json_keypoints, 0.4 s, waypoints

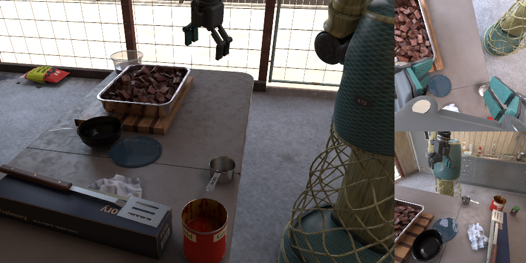R 603 -306 1197, -12 -18 -98, -25 96 -15, 112. Camera 1166 495 1507, -47 -71 -53, -83 55 -1
{"arm": {"points": [617.3, -283.5, 1313.7, 619.6, -368.8, 1206.6, 587.2, -242.5, 1186.6]}}

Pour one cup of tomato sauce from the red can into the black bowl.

{"arm": {"points": [655.4, -163.4, 1272.5, 670.1, -261.6, 1178.3, 603.5, -152.4, 1146.2]}}
